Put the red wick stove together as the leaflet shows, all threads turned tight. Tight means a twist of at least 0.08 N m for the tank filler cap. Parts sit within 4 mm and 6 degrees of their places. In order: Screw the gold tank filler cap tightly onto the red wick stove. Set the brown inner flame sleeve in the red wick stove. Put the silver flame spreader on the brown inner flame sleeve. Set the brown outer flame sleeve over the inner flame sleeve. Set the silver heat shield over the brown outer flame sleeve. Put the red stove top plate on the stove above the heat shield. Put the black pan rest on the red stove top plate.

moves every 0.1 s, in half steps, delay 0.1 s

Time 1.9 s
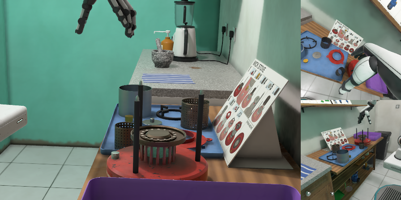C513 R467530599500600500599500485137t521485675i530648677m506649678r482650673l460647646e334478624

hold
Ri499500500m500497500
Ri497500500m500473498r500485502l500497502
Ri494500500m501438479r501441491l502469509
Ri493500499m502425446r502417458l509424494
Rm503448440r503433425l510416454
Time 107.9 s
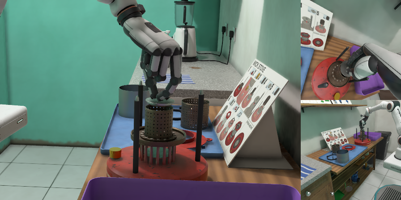C513 R510563528500600499587500450004t521554676i534582678m508578677r486561579l469560572e390491595

R498508500
R498510500
R498510500
R498508500
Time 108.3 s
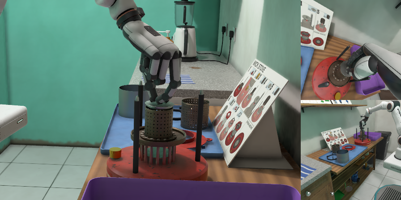C513 R509566528500600499587500450004t521554676i534582678m508578677r486561579l469560572e390491595

R498510500
R498510502
R498506502
R498498500t503511497
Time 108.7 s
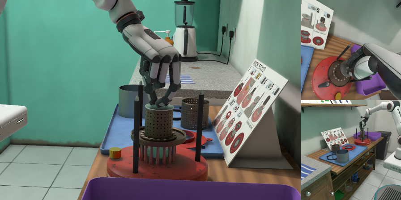C513 R509567528500600499587499450004t520554676i534581678m508577677r486561579l469560572e390491595

hold
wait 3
R498498502
Rt502507498i499494498m500499500
Rt500501500i500499500m500499500
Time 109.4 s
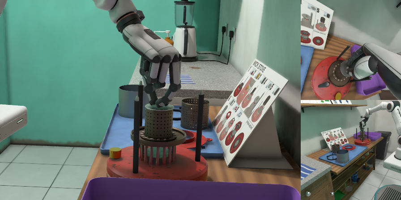C513 R509567528500600499587500450004t521554676i534582678m508577677r486561579l469560572e390491595

R498496502t500499500i500501500m500501500
Rt500499500i500502500m500502500
Rt500498500i500502500m500503500
R496496501t500498500i500502500m500503500
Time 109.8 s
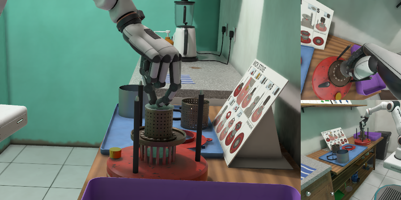C513 R510567528500600499587500450008t521552677i534583678m508578677r486561579l469560572e390491595

R496486501t500493500i499507500m500509500r500499502l501498503
R498464502t501488500i500512500m500514500r500499505l500498504
R503456518t501484500i500515500m500517501r500496507l501497508
R514476554500498500500t500482500i500516500m501517501r500498508l500499505
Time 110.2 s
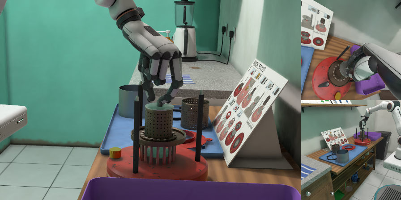C513 R509564528500600499587499450024t521545677i533591678m508588677r486559582l469558575e390491595

R524502587500496500500t500482500i500517500m501517500r500500505l500500504
R527514603500496500500t500482500i500517500m500517500r500501505l501500502
R527516605500496500500t500483500i500517500m500517500r500500503l501500502
R527518605t500483500i500516500m500517500r500500503l501500502
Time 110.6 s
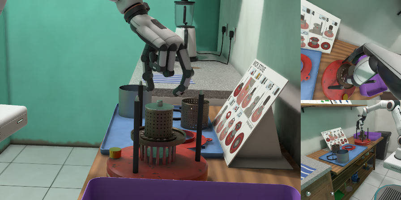C513 R514562544501600499588499452069t521522677i534613678m509611678r486558590l469557581e389489601

R527518605500496500500t500483500i500516500m500517500r500499502l500500502
R527518605t500485500i500514500m500514500l500499502
R527518603502496500500i500507500
R529518605502496500500l501499501
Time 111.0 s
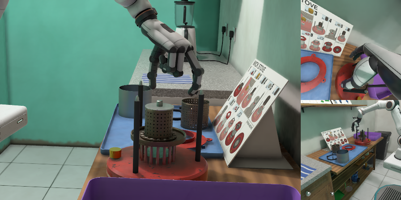C513 R521566567500600499589499454113t521500677i534635679m509633678r486557594l469556584e390488608

R528518601502496500500
R526518601502496500500
R526516601
R527516603500496500500
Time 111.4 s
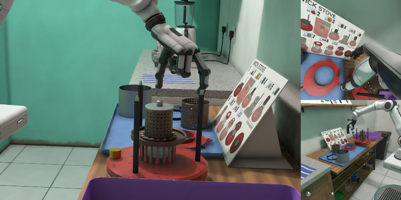C513 R528571589500600500590500456120t521496677i534637679m509637678r486557594l470555585e394489614

R527518603
R526520601502496500500
R528516601502496498500
R528516601502496498500
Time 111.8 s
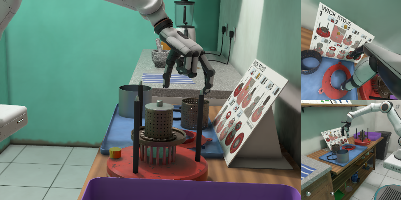C513 R535575612500600500591500459120t521496677i534637679m509637678r486557594l470555585e400493621

R527518603502496500500
R526518599502496500500
R525516593500496498500
R521514582500496498500
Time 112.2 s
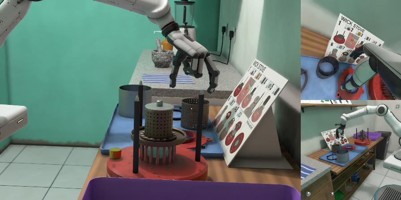C513 R541579634500600500592500461120t521496677i534637679m509637678r486557594l470555585e407499629

R516518564
R508524535
R504526511
R500516502
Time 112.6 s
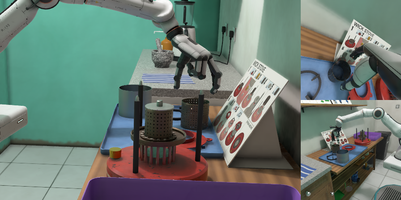C513 R546584649500600499593499462120t521496677i534637679m509637678r486557594l470555585e412505634

R498508500
hold
hold
R498498498
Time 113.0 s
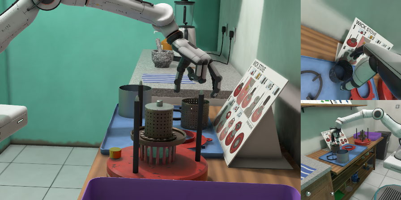C513 R546587649501600500593499463120t521496677i534637679m509637678r486557594l470555585e413505635

hold
hold
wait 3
R497496496
hold
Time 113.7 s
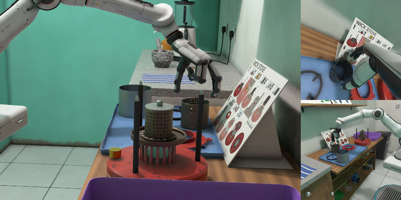C513 R546587649501600500593499463120t521496677i534637679m509637678r486557594l470555585e413505635

hold
hold
R500508502
R501520504502500500500
R501532506
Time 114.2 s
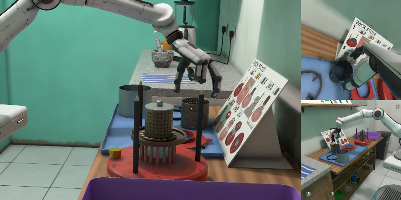C513 R546588649501600500593499463120t521496677i534637679m509637678r486557594l470555585e413506635

R501534504
R498534502
R498530498
R498522498
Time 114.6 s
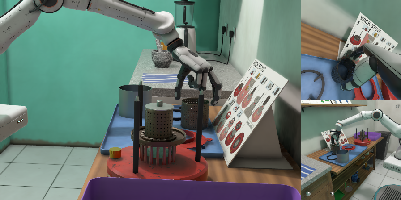C513 R547595650500600500593500463120t521496677i534637679m509637678r486557594l470555585e415508635

R498516498
R498508498
R498502498
R498500498
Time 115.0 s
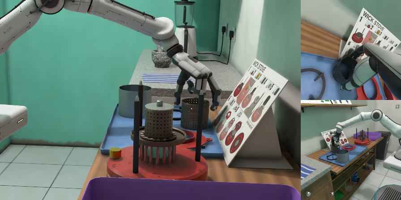C513 R547600650501600500593500463120t521496677i534637679m509637678r486557594l470555585e416509636

hold
hold
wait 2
Rt500505500i500497500m500495500
Rt500510500i500491500m500490500
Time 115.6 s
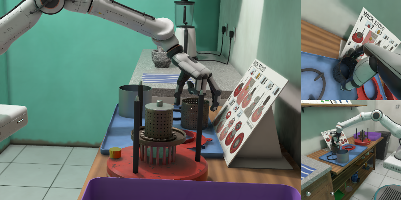C513 R547600650501600500593499463120t521496677i534637679m509636678r486557594l470555585e416509636

Rt500511500i500490500m500489500
Rt500510500i500491500m500489500
Rt500497500i500492500m500500499
Rt500509500i500499500m500496499r500501498l500500499
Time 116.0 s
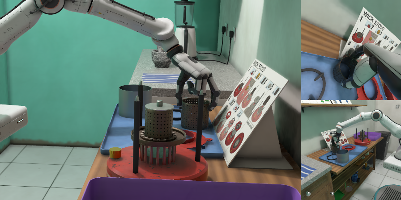C513 R547600650501600500593499463099t521506677i534626679m509626678r486557594l470555585e416509636

Rt501522500i499496500m500491499r500500496l501500496
Rt502533498i499491500m500486498r500500496
Rt501529498i499489500r500500496l501501496
Rt501531498i499485500m500482498r500500496l501501496
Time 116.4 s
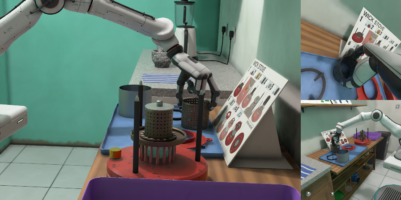C513 R547600650501600500593500463097t522509677i534626678m509626678r486557590l470555581e416509636

Rr500500496
Rr500501496l500501497
Rr500501496l500501497
R498496498
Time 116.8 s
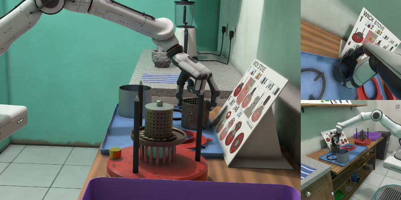C513 R547600650501600500593499463096t522509677i534626678m509626678r486557585l470557576e416509636

R498494498r499501497l500501497
R497480496
R497458492r499502498l500501498
R495440474
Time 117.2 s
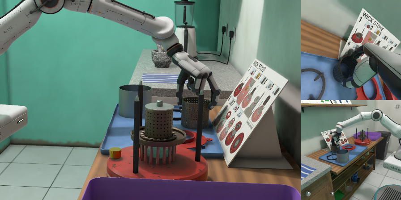C513 R546598650501600500593500463096t522508677i534626678m509626678r486558581l469558573e415508635

R495432448
R493432428500502500500r500502499l500501499
R494430420500504502500
R491428418
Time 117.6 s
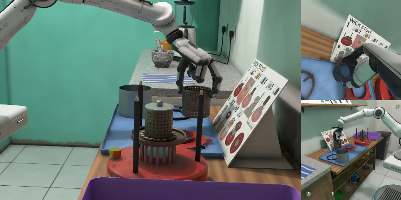C513 R545584639501600500592499462096t522508677i534626678m509626678r486560580l469559572e411503631

R492428420500502500500
R492428420500504500500
R492432420
R493430418
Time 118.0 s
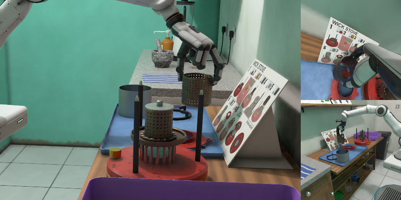C513 R544569621501600501591500459096t522508677i534626678m509626678r486561580l469560572e408499625

R491432418500502500500
R489432417498504500500
R485436417498504500500
R483442414
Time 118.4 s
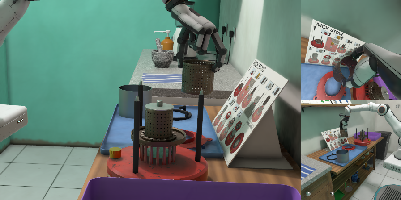C513 R542555603500600500591500458096t522508677i534626678m509626678r486561580l469560572e406498618

R478448409500504500500
R473458407
R471462406
R467468404498504500500t500531498i499486500
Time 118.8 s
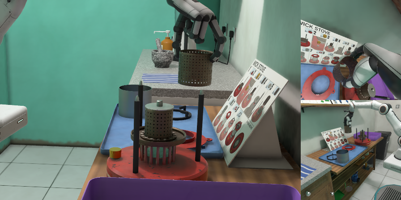C513 R537544584500600500590500456096t522508677i534626678m509626678r486561580l469560572e404496612

R463474405
R459482406500504500500
R455490405500504500500
R453494407
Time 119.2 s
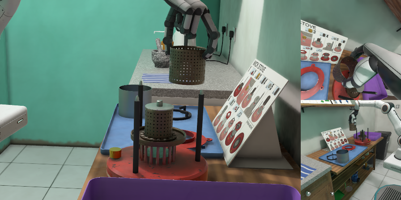C513 R529540563500600500589500454096t521508677i534626678m509626678r486561580l469560572e400494605

R453496409498504500500
R453500409
R456498412
R457498416500504500500
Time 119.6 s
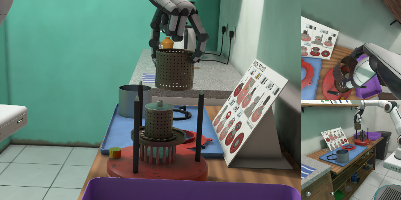C513 R519540543500600500588500452096t521508677i534626678m509626678r486561580l469560572e395493599

R461500428
R470506446498502500500
R482514469
R492516487
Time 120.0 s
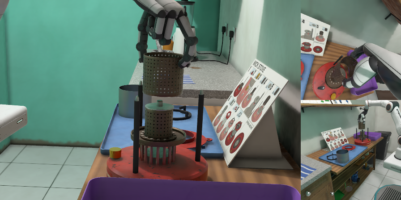C513 R511541529500600500587500450096t521508677i534626678m509626678r486561580l469560572e392493594

R495510495
R496502499
R496500501
hold
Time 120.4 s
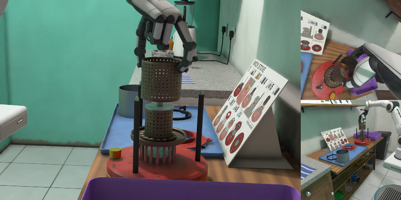C513 R511544527500600499587500450096t521508677i534626678m509626678r486561580l469560572e392492594

R498498500
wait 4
R499498504
hold
hold
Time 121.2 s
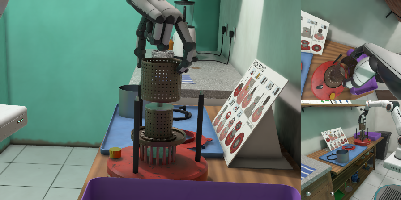C513 R511544527500600499587500450096t521508677i534626678m509626678r486561580l469560572e392492594

hold
R494516503
R493538505t502531498
R495558505
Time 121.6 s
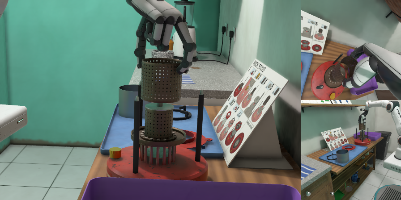C513 R511545528500600499587499450096t521508677i534626678m509626678r486561580l469560572e391492594

R496564503
R496560501
R496550501
R498538500
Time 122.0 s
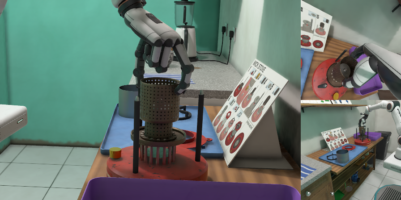C513 R510559528500600499587500450096t521508677i534626678m509626678r486561580l469560572e390491595

R498526500
R498514500
R498504500
R498500502
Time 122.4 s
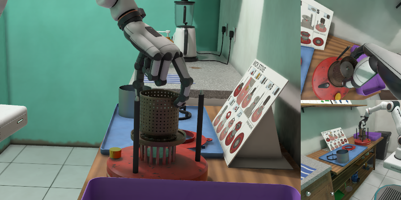C513 R510566528500600499587500450096t521508677i534626678m509626678r486561580l469560572e391491595

hold
R498498500
hold
hold
hold
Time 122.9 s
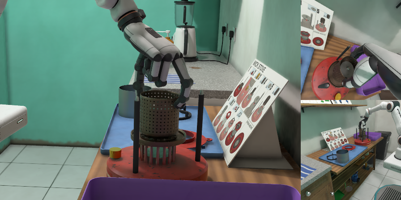C513 R510566528500600499587500450096t521508677i534626678m509626678r486561580l469560572e391492595

R498500500
R496502501
R496504501
R498506500
R498508500
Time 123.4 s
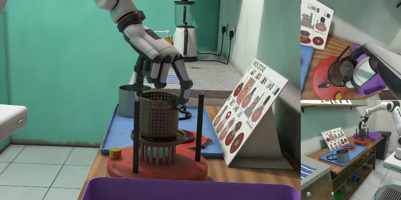C513 R510567528500600499587500450096t521508677i534626678m509626678r486561580l469560572e391492595

R498508500
R498508500
R498508500
R498508500
